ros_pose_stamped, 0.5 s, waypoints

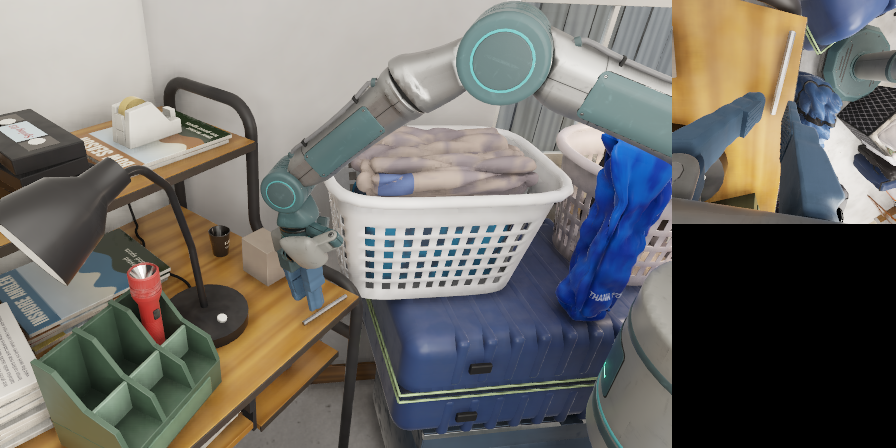R 647 155 54, -16 -11 -98, -98 15 14, 25. Camera 207 742 685, 48 -70 -53, -80 -59 6
pose: {position: {x: 0.6471, y: 0.1545, z: 0.0543}, orientation: {x: 0.650, y: -0.754, z: -0.009, w: 0.096}}
gripper: {position: 0.0250}

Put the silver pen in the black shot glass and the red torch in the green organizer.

pose: {position: {x: 0.6322, y: 0.1214, z: 0.0162}, orientation: {x: 0.664, y: -0.737, z: -0.070, w: 0.108}}
